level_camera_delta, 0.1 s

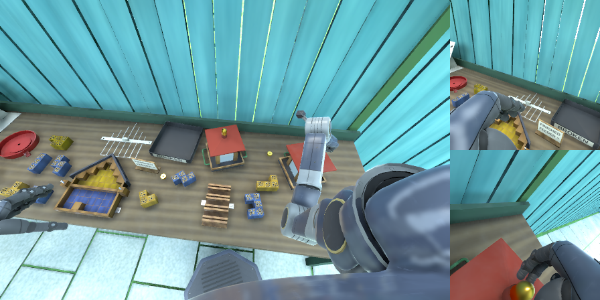R 397 633 454, 0 100 0, 91 0 42, 31, tips 15 24 124, 24 70 125, 6 70 125, -10 40 66, -22 39 60. L -428 445 143, 45 73 51, 63 14 -76, 96, tips 15 12 123, 21 -106 124, 4 -106 125, -13 -107 122, -28 -104 102. Base. Head -18 54. Camera 1652, 0 81 58, 100 0 0

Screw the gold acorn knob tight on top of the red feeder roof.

R500500500500500500493t500504500i500497500m500496500r500500500l500500500 L500500500500500500500 B500500500 E501500
